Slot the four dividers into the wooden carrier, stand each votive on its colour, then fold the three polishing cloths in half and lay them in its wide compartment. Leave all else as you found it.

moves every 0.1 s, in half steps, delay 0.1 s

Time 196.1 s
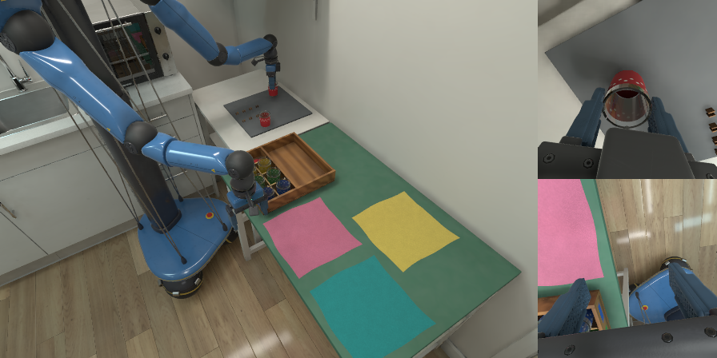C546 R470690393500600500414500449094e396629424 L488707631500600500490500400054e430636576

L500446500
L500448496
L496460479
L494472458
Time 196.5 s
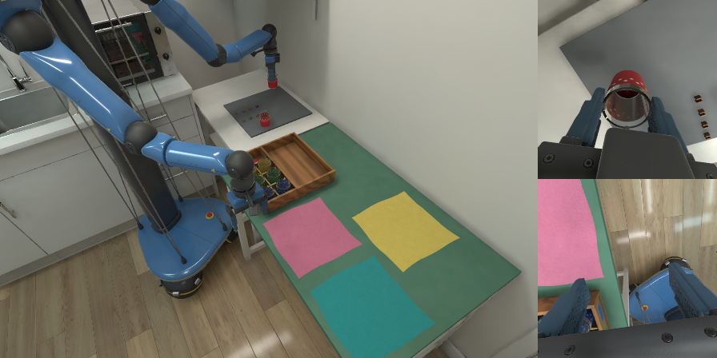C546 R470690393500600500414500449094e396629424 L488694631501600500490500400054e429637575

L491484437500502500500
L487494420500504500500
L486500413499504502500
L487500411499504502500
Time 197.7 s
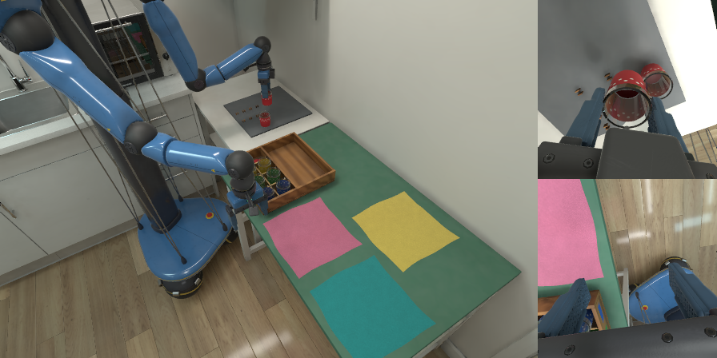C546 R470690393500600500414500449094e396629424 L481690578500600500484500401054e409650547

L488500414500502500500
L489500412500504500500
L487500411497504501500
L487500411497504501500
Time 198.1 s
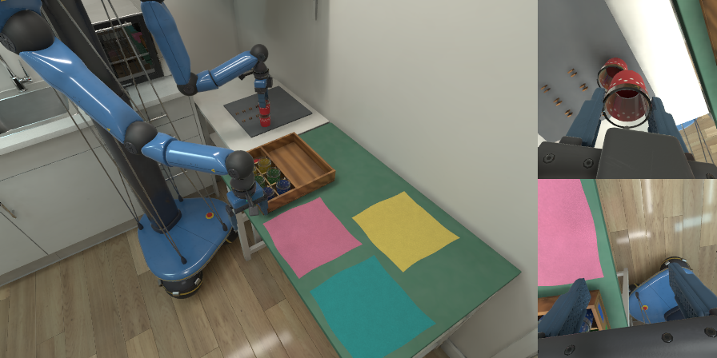C546 R470690393500600500414500449094e396629424 L478690559501600501481501402054e402651543

L489498412
L488500414500504500500
L489500412
L489500412498502499500
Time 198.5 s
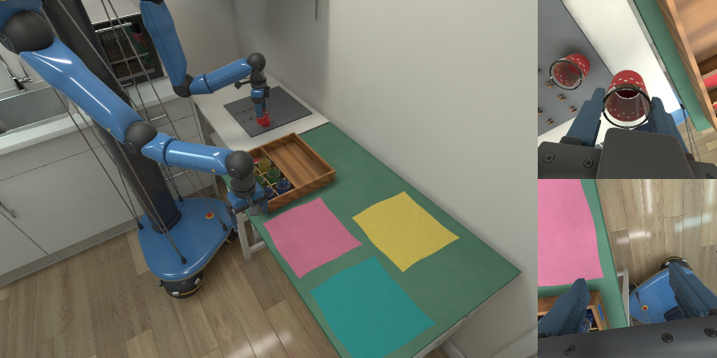C546 R470690393500600500414500449094e396629424 L475691539500600501479501402054e398651541

L489498412497504501500
L487498411497504501500
L487500411
L489500412498504499500
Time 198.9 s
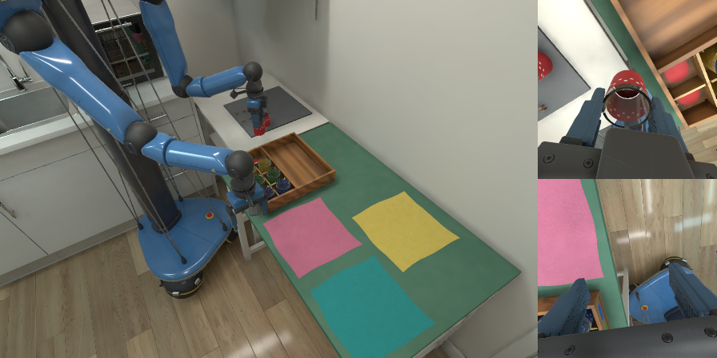C546 R470690393500600500414500449094e396629424 L473690519500600501476501403054e398651540

L491498417
L491500426499502502500
L493510442499502502500
L495520461
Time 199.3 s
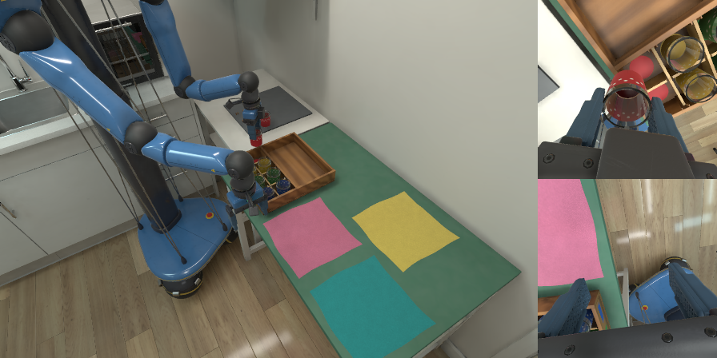C546 R470690393500600500414500448094e396629424 L471691503501600500475501403054e401651537

L499530482
L500536496
L500540500
L500540500
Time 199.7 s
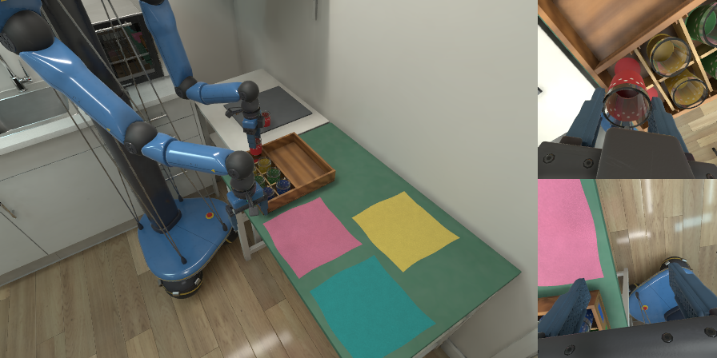C546 R470690393500600500414500449094e396629424 L470696496500600500474500403054e402651536

L500538500
L500536500
L500530500
L499524502
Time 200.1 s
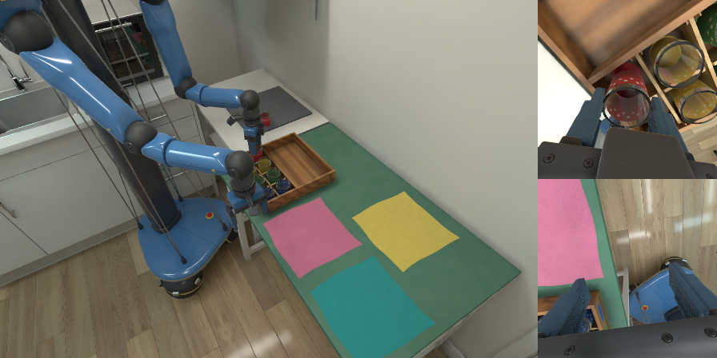C546 R470690393500600500414500449094e396629424 L470706496500600500474500403054e401651536

L499516502
L500512500
L500510500
L498510499
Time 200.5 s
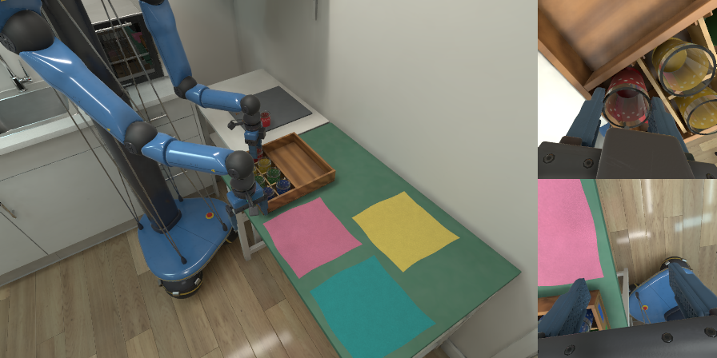C546 R470690393500600500414500449094e396629424 L470710496500600500474500403054e401651537

hold
hold
hold
L500502500500500500514
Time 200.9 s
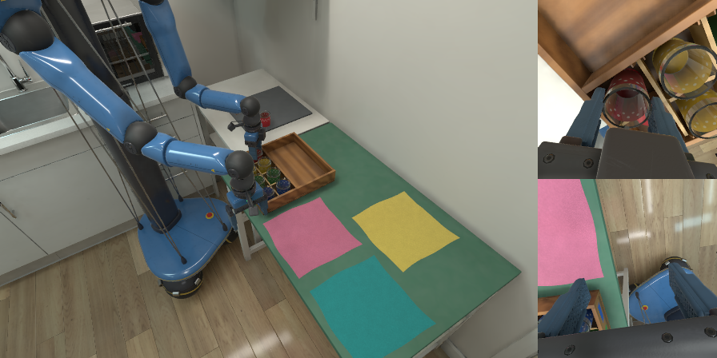C546 R470690393500600500414500449094e396629424 L470712496500600500474500403054e401651537

hold
hold
hold
hold
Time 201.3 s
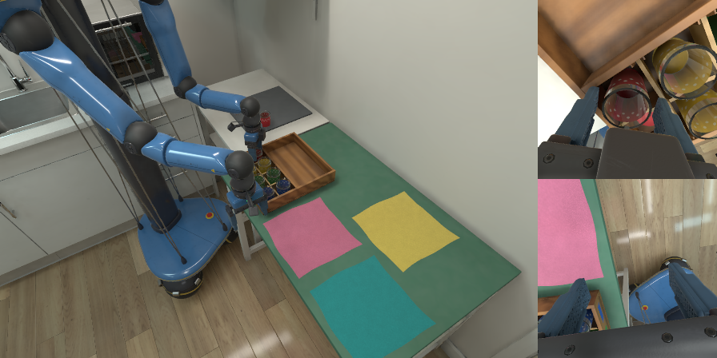C546 R470690393500600500414500449094e396629424 L470712496500600500474501403068e401651537

hold
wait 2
L500492500
L500482500
L500466500
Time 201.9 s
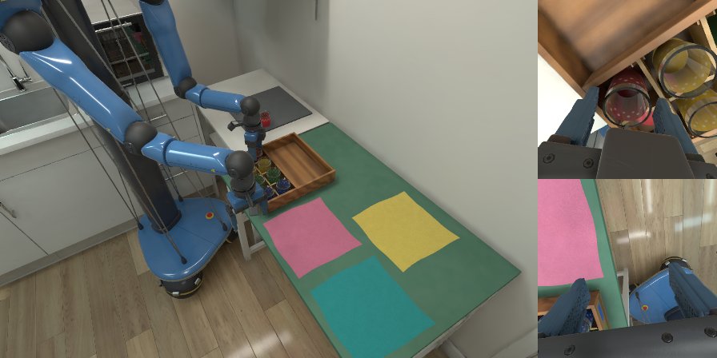C546 R470690393500600500414500449094e396629424 L470711496500600500474500403068e401651537

L498452504
L501450518
L504456537500500500508
L508474562
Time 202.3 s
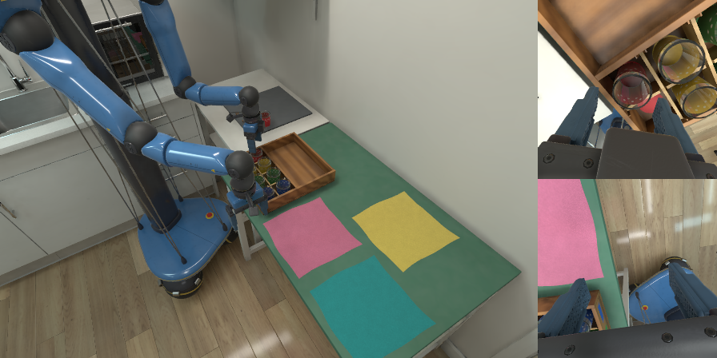C546 R470690393500600500414500449094e396629424 L470701499501600500474500403068e400651537

L508492582
L508500591
L511500594
L511500594
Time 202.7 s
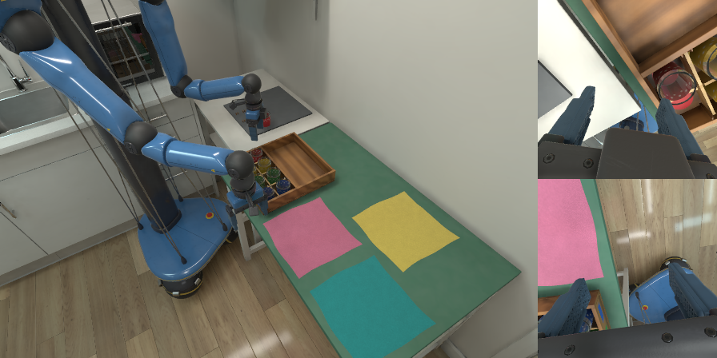C546 R470690393500600500414500449094e396629424 L472699517500600500474500403076e396651540

L509500594
L509500594
L511500594
L511500594
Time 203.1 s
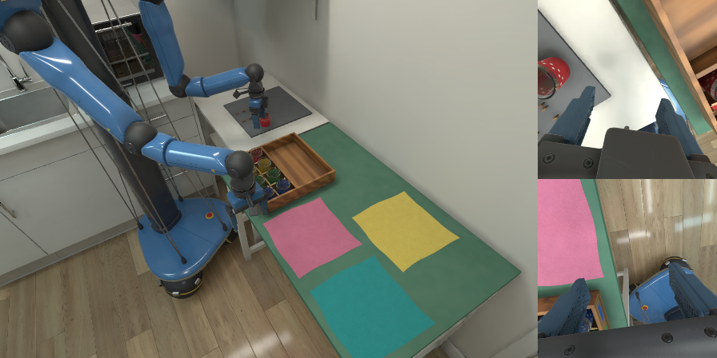C546 R470690393500600500414500449094e396629424 L474699537500600499474499403076e394652541

L509500594
L510500592
L510502587
L509510569
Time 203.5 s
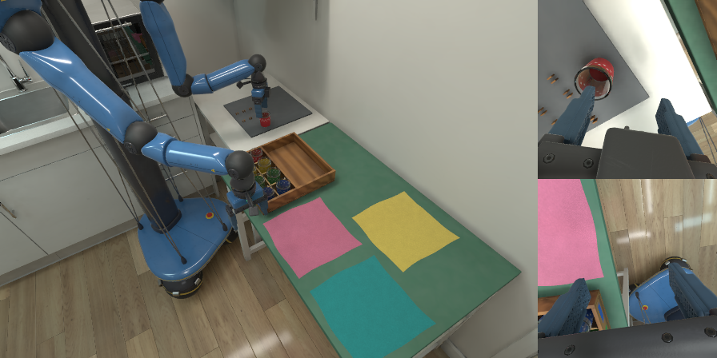C546 R470690393500600500414500449094e396629424 L476699558500600499474499403076e398651542

L506520551
L502530529
L501538513
L500542504
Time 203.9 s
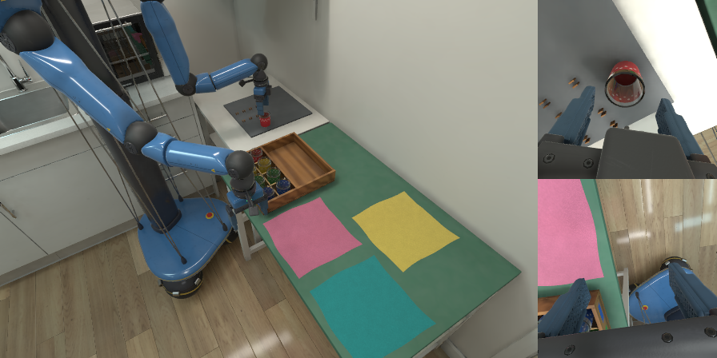C546 R470690393500600500414500449094e396629424 L477704567500600500474500403076e401651543

L502540501
L500530500
L500520500
L500510500
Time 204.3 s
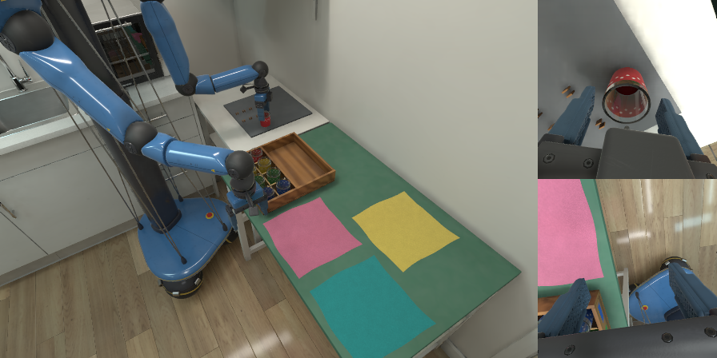C546 R470690393500600500414500449094e396629424 L477712568500600500474500403076e401651543

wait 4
L500500500500500500495
hold
hold
hold
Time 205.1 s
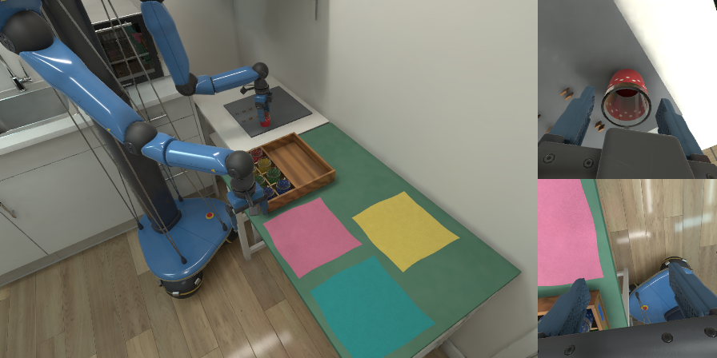C546 R470690393500600500414500449094e396629424 L477713568500600500474500403075e401651543

L498498499500500500495
hold
L499500502500500500495
hold
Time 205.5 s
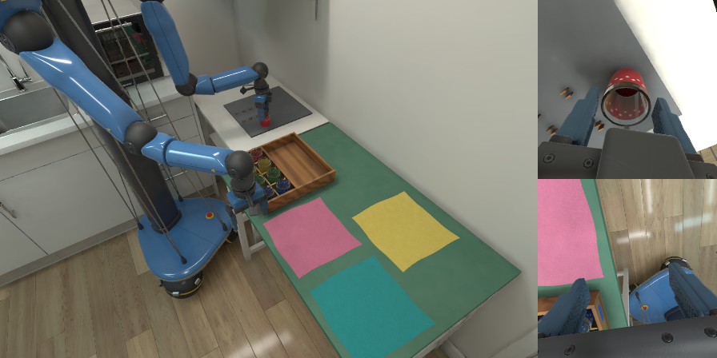C546 R470690393500600500414500449094e396629424 L477712567500600500474500403061e400651543

L500500500500500500495
hold
L500500500500500500495
hold
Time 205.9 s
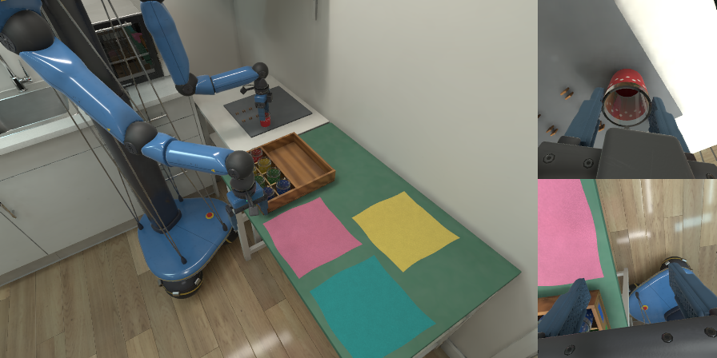C546 R470690393500600500414500448094e396629424 L477713568500600500474500403053e401651543

L500500500500500500495
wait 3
L498492499
L498482499
L500468500
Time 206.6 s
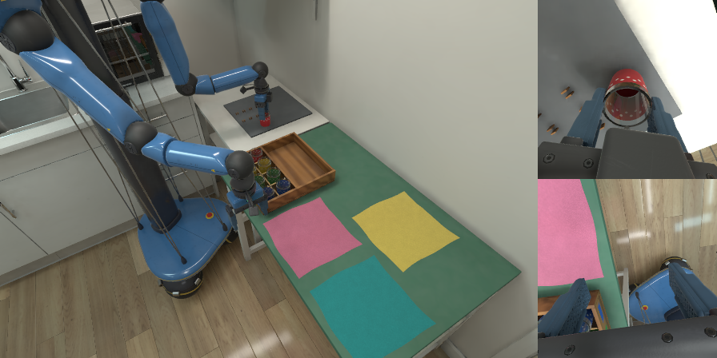C546 R470690393500600500414500449094e396629424 L477711568500600500474500403052e400651543

L500456500
L500450500
L500448500
L500446500
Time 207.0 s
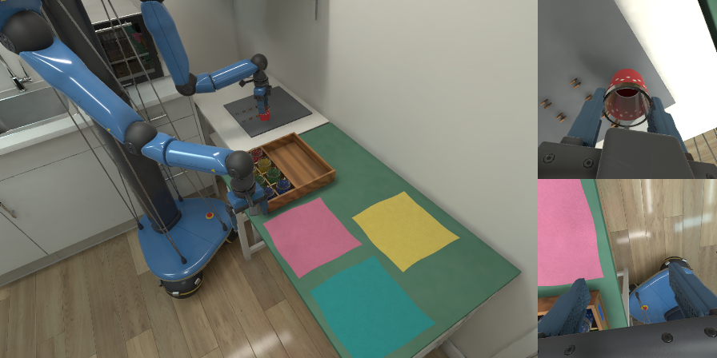C546 R470690393500600500414500449094e396629424 L477702568500600500474500403052e401651543

L499448497
L497458481
L497470462
L494484438
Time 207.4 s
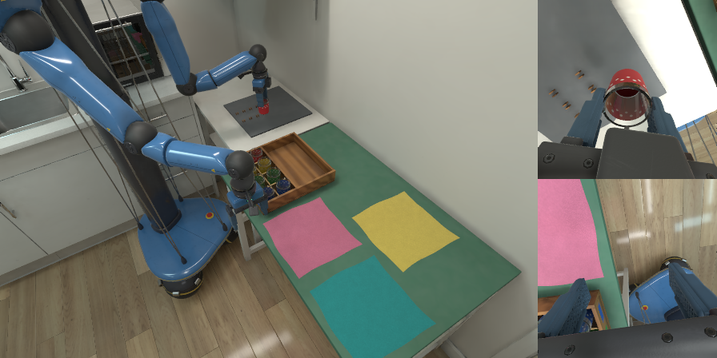C546 R470690393500600500414500449094e396629424 L477692565500600500474501403052e401651543

L493494422
L491498415
L490500413
L489500412
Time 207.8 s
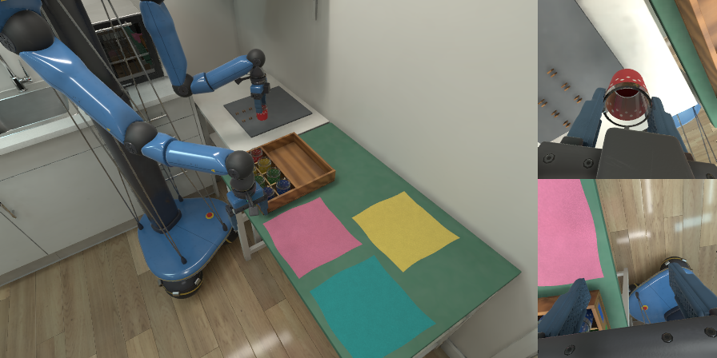C546 R470690393500600500414500449094e396629424 L475690548500600501474501403052e398651541

L486500413
L483500414
L479500414
L474500414
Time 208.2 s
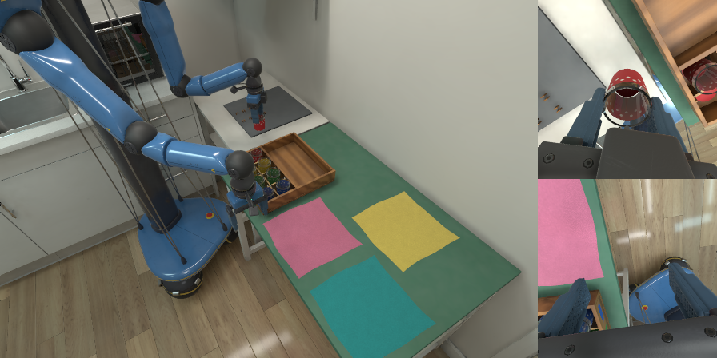C546 R470690393500600500414500448094e396629424 L472690528500600501474501403052e396651541

L472500415
L468500418
L464500418
L461500420
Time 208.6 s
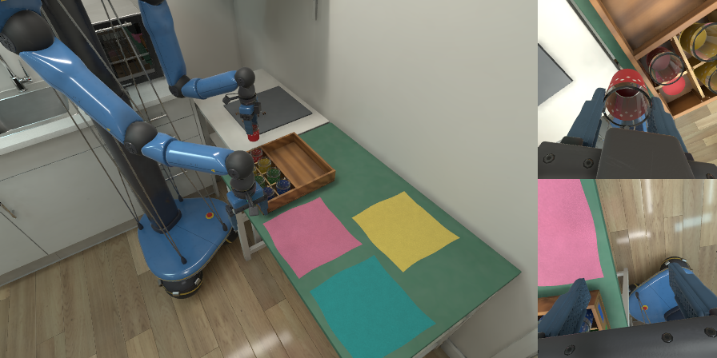C546 R470690393500600500414500449094e396629424 L466690510501600501474501403052e394652541

L460500423
L462500428
L465502435
L475512452
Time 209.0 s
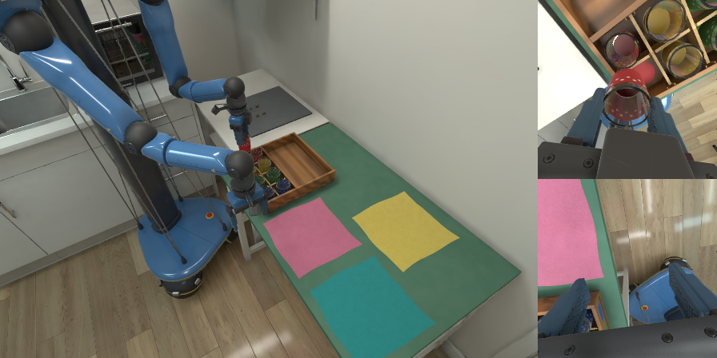C546 R470690393500600500414500449094e396629424 L457691493501600501474501403052e395651540

L485522469
L493532486
L497536497
L498538499
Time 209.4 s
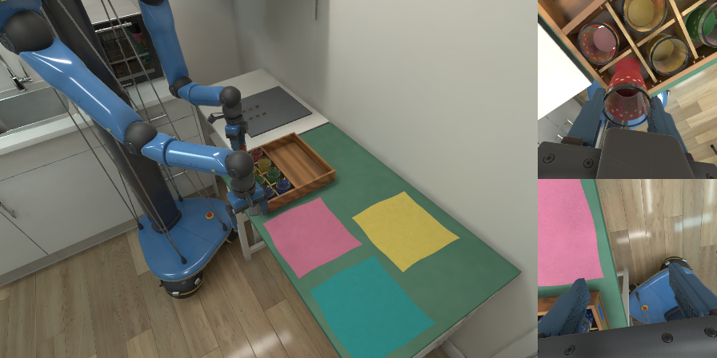C546 R470690393500600500414500449094e396629424 L454696487500600500474501403052e395651539

L500538500
L500538500
L500538500
L500530500
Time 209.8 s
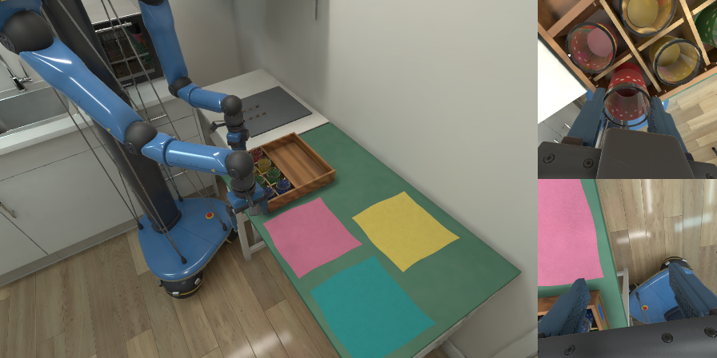C546 R470690393500600500414500449094e396629424 L455705487500600500474500403052e395652540

L499522502
L499516502
L500512500
L500512500
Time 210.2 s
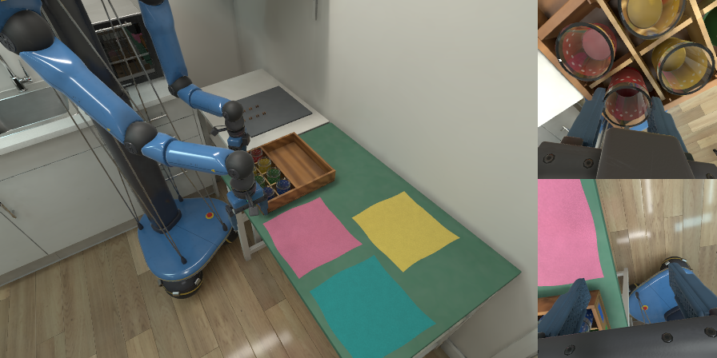C546 R470690393500600500414500449094e396629424 L455710487500600500474500403052e394652540

L500510500
hold
hold
L500502500500500500515
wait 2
